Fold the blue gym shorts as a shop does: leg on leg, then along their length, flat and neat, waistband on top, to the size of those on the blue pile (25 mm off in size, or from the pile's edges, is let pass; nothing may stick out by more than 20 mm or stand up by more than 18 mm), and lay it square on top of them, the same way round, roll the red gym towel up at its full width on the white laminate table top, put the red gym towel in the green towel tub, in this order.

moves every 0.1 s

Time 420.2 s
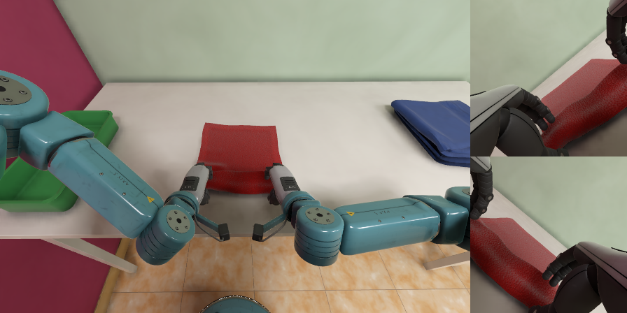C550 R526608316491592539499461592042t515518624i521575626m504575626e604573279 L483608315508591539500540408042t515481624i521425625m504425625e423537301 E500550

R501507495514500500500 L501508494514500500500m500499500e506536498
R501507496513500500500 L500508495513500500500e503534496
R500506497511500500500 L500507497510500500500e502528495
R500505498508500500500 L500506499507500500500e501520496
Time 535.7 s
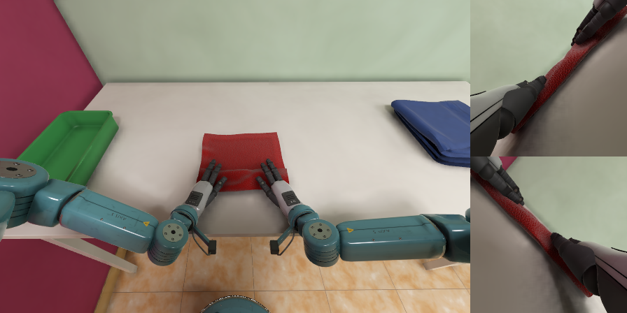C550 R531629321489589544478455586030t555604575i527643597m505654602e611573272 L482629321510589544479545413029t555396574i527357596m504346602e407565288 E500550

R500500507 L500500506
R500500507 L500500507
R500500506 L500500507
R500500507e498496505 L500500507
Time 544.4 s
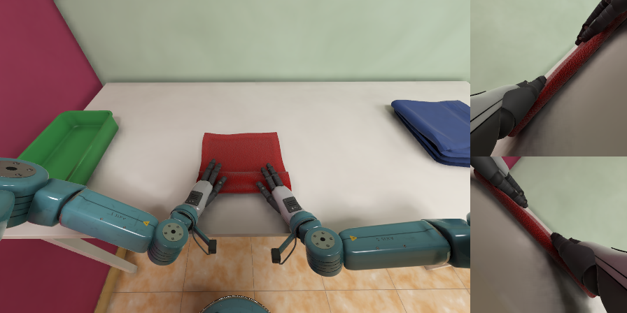C550 R531629316489589544478455586030t555604574i527644597m505654602e611574271 L482629321511589544479545413029t555396574i527357596m504346602e407565288 E500550

L500500500
hold
hold
R500496500 L500497500
R500492501 L500493500
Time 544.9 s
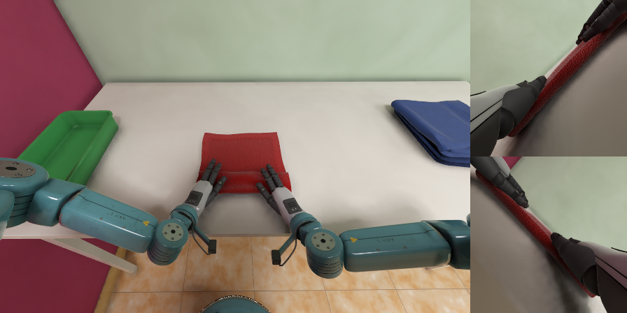C550 R531629316489589544478455586030t555604574i527644596m505654602e612574271 L482629321511589544479545413029t555396574i527357596m504346602e407565288 E500550

R500488501 L500489501
R501485502 L500486501e498490503
R500481503496502501500 L500482502496498500500e499485505
R499479505492504501500 L500479504492496500500e498482506
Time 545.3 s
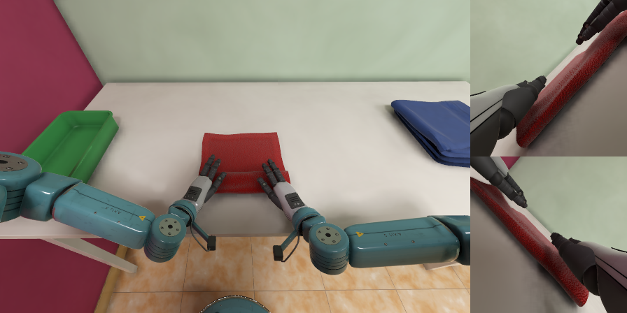C550 R531624316489589543478455587030t555604574i527644596m505654602e613571272 L482624321511589543479545413029t555396574i527357596m504346602e406561289 E500550

R499479507489505500500 L501479505489495500500e499482507
R498479508487506500500 L502479506487494499500e500481507
R498479509487506501500 L502479507487494499500e501480507
R497479510487506501500 L502479507487494499500e501480506
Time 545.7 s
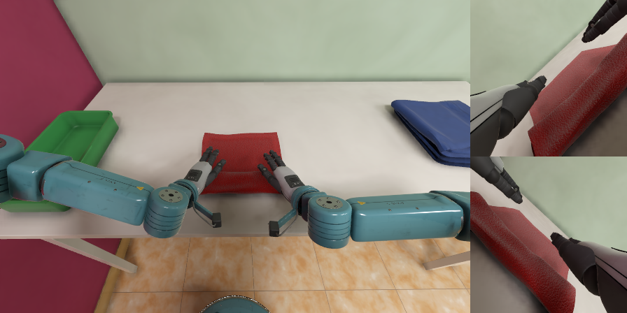C550 R530614319491596527487472595030t555604574i527644597m505654602e611565278 L483614323509596527488527405029t555396574i527357596m504346602e405553292 E500550

R497480511487506501500 L503480507487494499500e504482506
R496481512487506500500 L504480507487494499500e505482506
R496484511488505500500 L504483507488495500500e506483506
R496486511489505501500 L504485507489495500500e505484506
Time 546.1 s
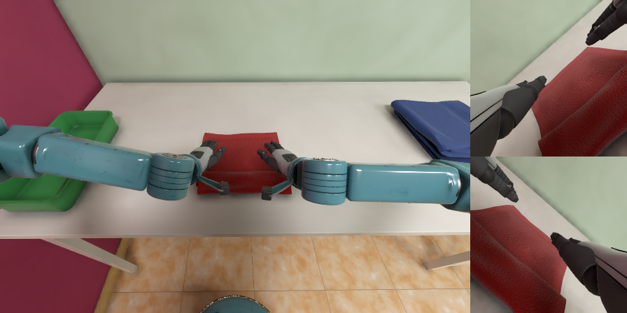C550 R529606323492599509495491599030t555604574i527644597m505654602e607559285 L484606326508599509497509400029t555396574i527357596m504346602e407545294 E500550

R498489509492504501500 L503489506492496500500
R498493506494502500500 L502492504495498499500
R499496503497501500500 L500496502497499499500
hold
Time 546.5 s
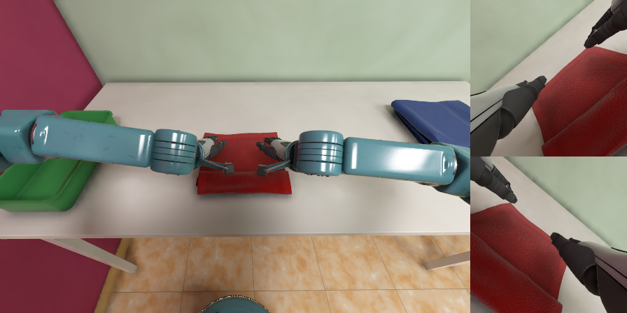C550 R528603326491600500499500600030t555604574i527644597m505654602e605556287 L485603327509600500500500400029t555396574i527357596m504346602e408542295 E500550

L500500500
hold
Lt501500500i500500501
Lt511508504i499504506m500502502
Lt523533520i497514515m500510509
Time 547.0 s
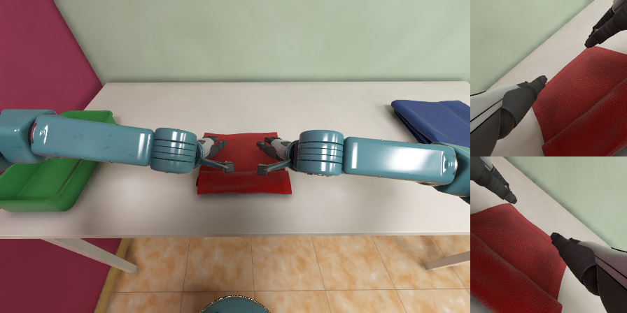C550 R528602326491600500499500600030t555604574i527644597m505654602e605556287 L485603327509600500501500400031t558398575i527357598m504347603e408542295 E500550

Lt514562538i495524520m500525518
Lt480584545i495531521m500538519
Lt441586531m500535513
Lt449555513i499514507
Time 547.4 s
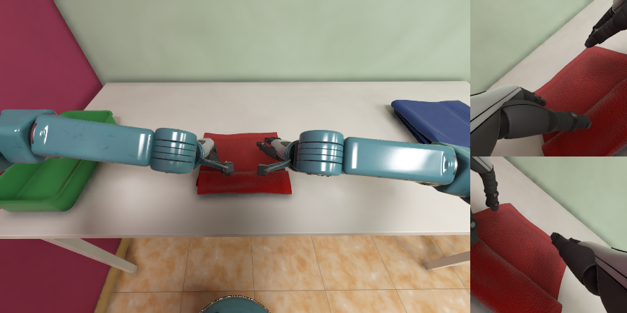C550 R528603326491600500499500600030t555604574i527644597m505654602e605556287 L485603327509600500501500400081t551483624i521389622m504385624e408542295 E500550

Lt466529499
Lt486511497
Rt501500500
Rt511493504i499495505m500497502
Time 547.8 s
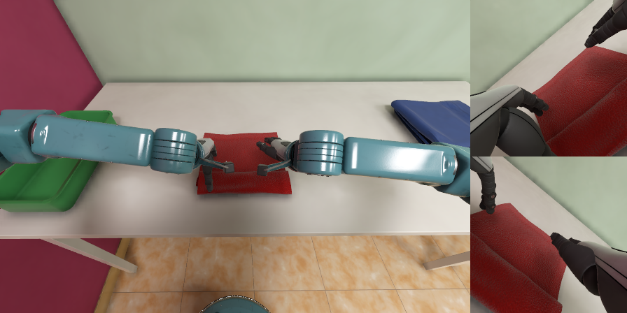C550 R528603326491600500499500600030t555604574i527644597m505654602e605556287 L485603327509600500501500400096t516511623i521394624m505393626e408542295 E500550

Rt523468520i497484516m500487511
Rt513438538i496475521m500471519 Lt500501500
Rt479415545i496469521m499469517
Rt442414530m499469512
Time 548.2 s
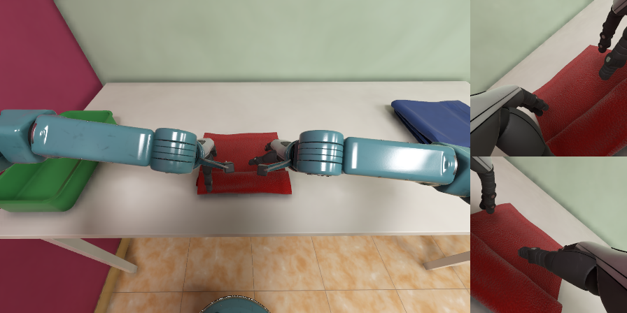C550 R528603326491600500499500600061t571546612i523619618m504627620e605556287 L485603327509600500501500400096t515513623i521394624m505393626e408542295 E500550

Rt450447513i498487506m500480505
Rt466471499i499495502
Rt488488497
Rt493498499i500497501m500496500 Lt500495501i500505501m500503499
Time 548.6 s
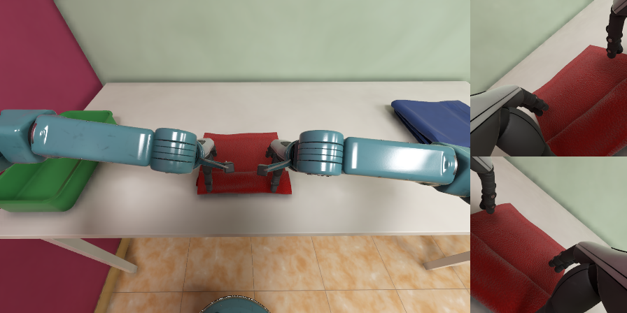C550 R528603326491600500499500600096t518490624i521606624m504607625e605556287 L485603327509600500501500400096t515512623i521394624m505393626e408542295 E500550

R500501502t497503501i500498501m500499500 L500501501t500496502m500501500
R500502504499500500500t498510502i500495501m500497500 L500501503499500500500t500492502i500506502m500502500
R500502504t499504500i500494501m500496500e499496502 L500502504t500496500i500503500m500504500
R500502504499500500500t500503500i500497500m500493500 L500502504499500500500t500496500i500505500m500508500
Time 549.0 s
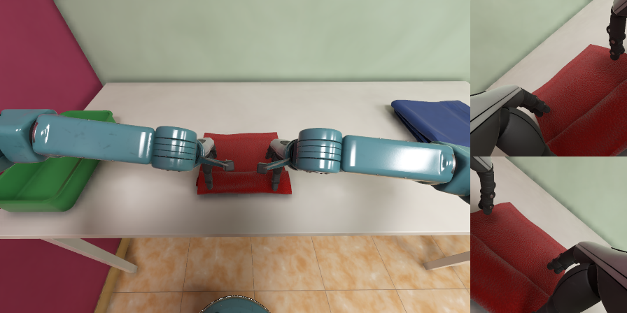C550 R528603327491600499499501600090t515496625i521598627m504603625e605556288 L485603328509600499501499400091t516505625i521401626m505396625e408542295 E500550

R500502504499500500500m500495500 L500503503499500501500t500497500i500503499m500505500
R500503504498500500500t500504500i500501498m500495500 L500502503499500500500t500495500i500503500m500505500
R500503504t500506500i500497498m500495500 L500503503499500500500i500504500m500505500
R500503504499500500500t500506499i500495498m500495500 L500503503498500500500t499496500i500505500m500505500
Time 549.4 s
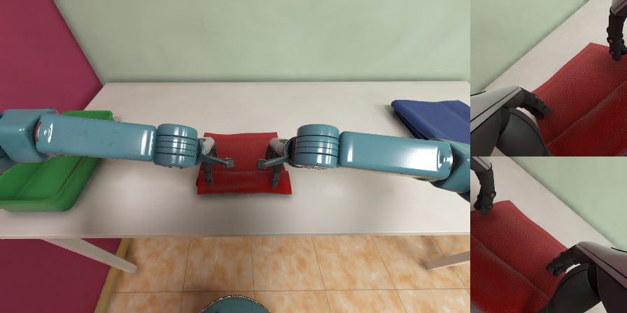C550 R528604329491600497499503600080t515501626i521594626m504596625e604556288 L485604329509600498501498400080t516500625i521406626m505404625e409542296 E500550

R500503503499500500500t500491498i500498499m500495500 L500503502t499496500m500505500
R500503503i500496500m500495500 L500503502499500500500t500496500i500504500m500505500
R500503502499500500500i500494500m500495500 L500503502499500500500t500496500i500505500m499505500
R500503502498500500500t500497500m500495500 L500503502499500500500t500496500m499505500
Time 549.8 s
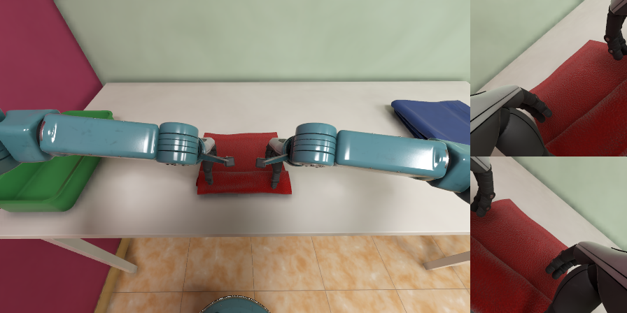C550 R528606330491600496499504600081t515493624i521588625m504590625e604556288 L485606330508600495501495400070t515496625i521412625m504410625e409543296 E500550

R500503502i500495500m500495500 L500503502499500500500t500496500i500505500m500505500
R500503502499500500500i500495500m500495500 L500504501499500500500t500494500i500505500m500505500
R500504501499500500500i500495500m500495500 L500504501499500500500t500496500i500505500m500505500
R500504501i500495500m500495500 L500503500499500500500t500496500i500505500m500505500
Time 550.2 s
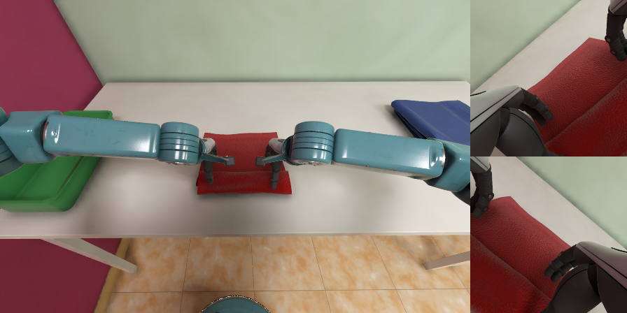C550 R528607330491599493499506600076t515492624i521582625m504584625e603556288 L485607331508599494501494400058t515490625i521418625m504416625e409544296 E500550

R500504500498500500500i500496500m500495500 L500504500498500500500t500496500i500504500m500505500
R500504500t500503501i500499500m500499500 L500504500498500500500t500496500i500504500m500505500
R500504501498500500500t500509502i500496500m500499500 L500504500498500500500t500496500
R500505500497500500500t500504500m500496500 L500505500498500500500t500496500i500503500m500503500
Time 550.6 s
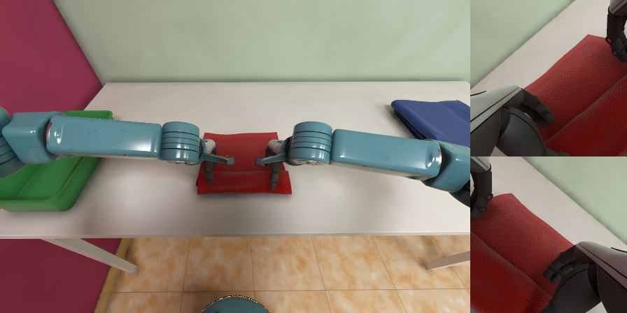C550 R528609330491599491499509600069t515495625i521578625m505580625e603557289 L485609330508599491501491400048t515486625i521423625m504422625e410544296 E500550

R500505500t500507499 L500505501497500500500t500499500m500501500
R500505500498500500500t500507499i501498500m500495500 L500505501497500500500t500495499i500505499m500503499
R500505500498500500500t500509499 L500505500498500500500t500500499i500501500m500501500
R500506500498500500500t500511500i500498500m500498500 L500505499498500500500t500495500i500503500m500502500
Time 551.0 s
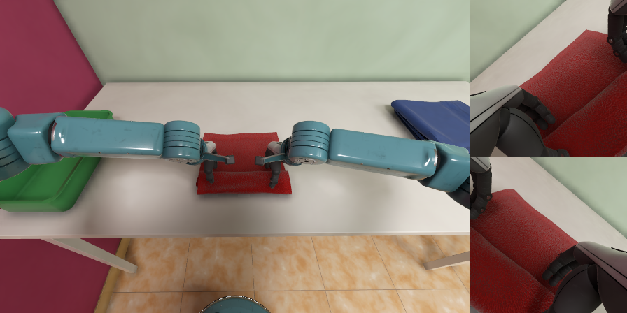C550 R528611330491599488499512599055t515505625i521575625m505575625e602558289 L485611330508599487501487401041t515482624i521426625m504425625e410545296 E500550

R500506499498500500500t500512500 L500506500498500500500t500499500i500500501
R500505499498500500500t500512500 L500506500498500500500t500497500i500502500
R500503500t500503500i500496500m500497500 Lt500491499i500506499m500503500
R500501500499500500500t500501500i501500500m500499500 Lt500500501i500500499m500501500
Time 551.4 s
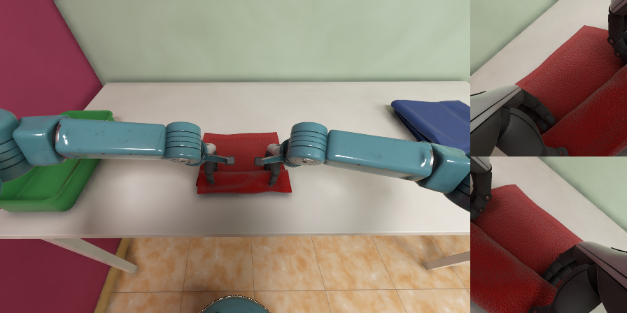C550 R528613330491599485499515599042t515517625i521573625m505574625e602559289 L485613330508599485501485401038t515480624i521428626m504426625e411546296 E500550

R500500500t500501500i500499500 Li500498500
Rt500508499i500497499m500498499 Lt500504500
Rt501513498i499493499m500496499
Ri500493499
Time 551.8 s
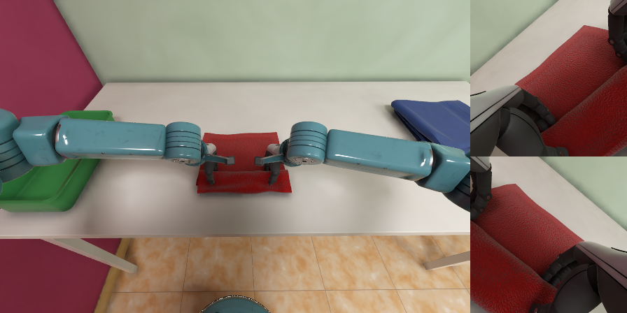C550 R528613330491598484499516599032t515523624i521569625m505571625e602559289 L485613330508598485501485401038t515480624i521427625m504427625e411546296 E500550

Rt500505499i500496500m500497500
Rt499500500
hold
Rt500498501m500499500
Rt500498501i500501501
hold
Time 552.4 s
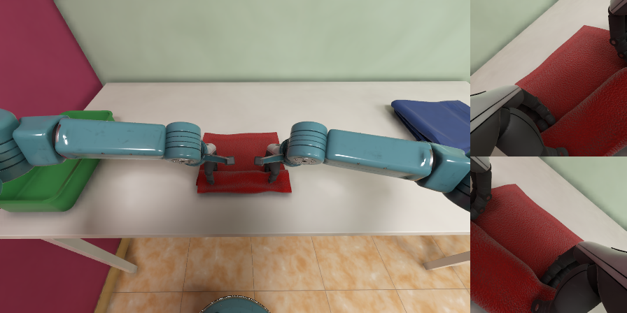C550 R528613330491598484499516599025t515526624i521565625m505567625e602558289 L485613330508598485501485401038t515480624i521427625m504427625e411546296 E500550

hold
R500500499499500500500i500499500m499499501 L500500499499500500500t500498500i500501500m500501500
Ri500500499m499500501 L500501498498500500500t500496500i500502500
R500501499498500500500t500499500i500503499m500502500 L500501498498500500500t500498500m500502500
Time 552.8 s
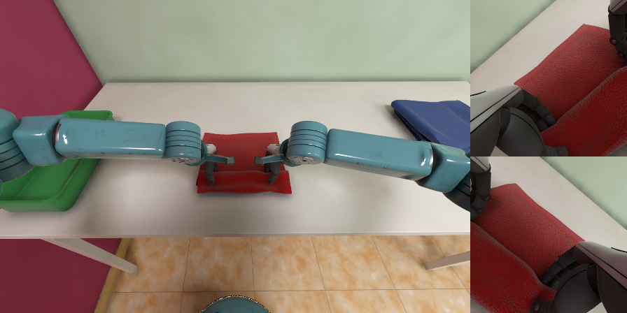C550 R528613330491598483499517599026t515525624i521566625m504567625e602558289 L485613330508598483501483401035t515477624i521428625m504428625e411546296 E500550

R500501498498500500500i500503500m500502500 L501500498498500500500t500497500i500502500
R500500498498500500500 L501500498498500499500t501491498i500506499m500503499
R500500498498500500500t500502500i500499500m500499500 L500500499498500499500t501485497i500509498m500505499
R499500498498500500500t500505500 L499501499497500500500t501487497i500509498m500505499
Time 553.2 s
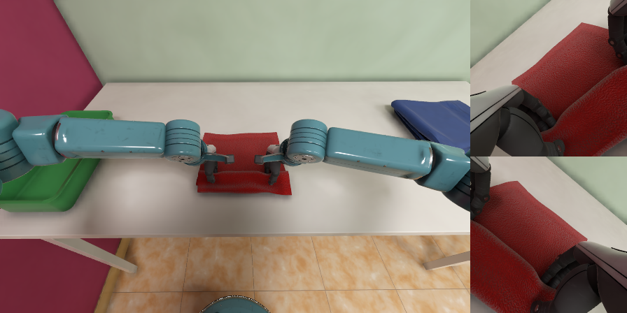C550 R528613329491598480499520598027t515525624i521568625m504568625e602558289 L485613329509598480501480402018t516467622i521436624m504432624e411546296 E500550

R499500498498500500500t501511498i500494499m500496499 L500500499t500491498i500506499m500505499
R500500499497500500500t501515496i500491498m500494498 L500500498498500500500t500494498i500505499m500504499
R501500499t501513496i500491498 L500500498498500500500t500495499i500505499m500504500
R500500499498501500500m500496499 L500500499497500500500t500495499
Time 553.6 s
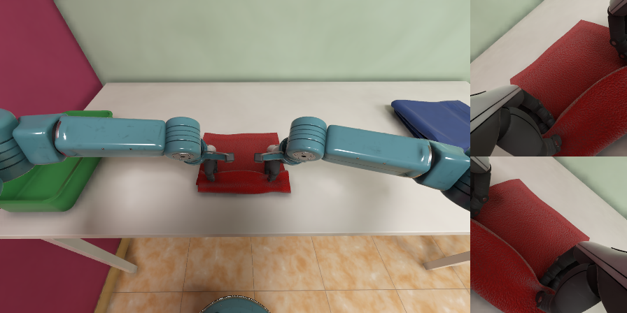C550 R528613328491597477499523597008t516539621i521560624m504563624e601558289 L485613328509597477501477403009t516462621i521440623m504436624e411546296 E500550

R500501498497501500500t500505499i500496499m500497500 L500500499497500500500i500504499m500503500
R500501499497500500500 L500500498498500500500t501495499i500505499m500504499e501496501
R500500499t500504500i499495499m500497500 L500501498498500500500t501495499
R500500498498500500500t500505499m500497499 L500500499497500500500t501494499i499505499
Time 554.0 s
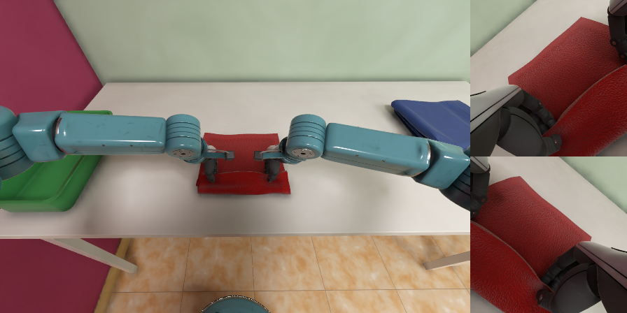C550 R528613327491596474500526597005t516541621i521560624m504561624e601558289 L485613327509596473501473404007t516461622i521440624m504438624e411545296 E500550

R500500498497500500500i500494498m500496499 L500500499497500500500i499506498m500503499
R500500499497500500500t500506498i500493498 L500500499498500500500t501493498m500504499
R500500499498500500500m500496499 L500500499498500500500
hold
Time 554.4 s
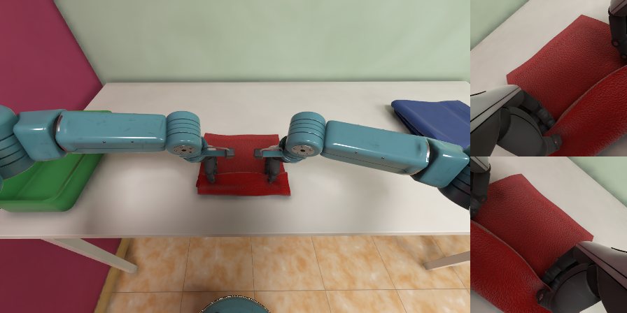C550 R528613327491595470500530595003t516541621i521559624m504559624e601558290 L485613327509595470501470405006t516461622i521441624m504439624e411545296 E500550

Li500507499
Rt500507498i500493498
Rm501497499 Li500507498
Rm501496499 Lt501491497m500504499
hold
Rt500508498i499493498
Li499507498
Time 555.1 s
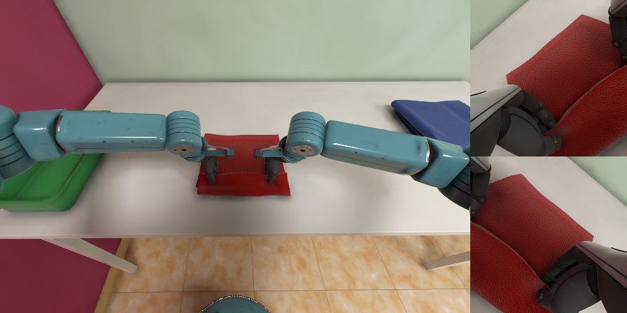C550 R528613327491595470500530595003t516541622i521559625m505559625e601558290 L485613327509595470501470405005t516461622i521442624m504440624e411545296 E500550

Ri499492497
Rt500508497i500491497m500495498
R500500500499500500500 Lm500504499
R500498500498500500500 L500499499498500500500
R500496500497500500500t500509497 L500497499496500500500
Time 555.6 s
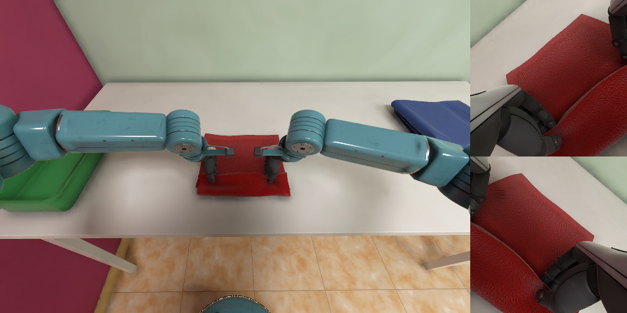C550 R528612326491595469500532595002t516541622i521558625m504559625e600558290 L485613326509594468501468405005t515461622i520442625m504441624e411545296 E500550

R501495499495500500500 L500495499495500500500t501490497i500507497m501504499
R501494498492499500500 L500494499493500500500
R500494497490499500500m500495498 L500494498491500500500
R500495496489500499500 L500495496489500500500i500507498
